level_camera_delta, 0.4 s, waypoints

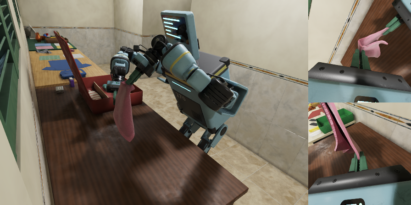R -167 427 824, 6 49 -87, -99 -6 -10, 3. L -89 285 744, -61 74 -29, 44 62 65, 4. Base. Camera 654, 3 45 89, 100 -6 0

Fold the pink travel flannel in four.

R489488523523493515498 L503524488516518498499 B500500500
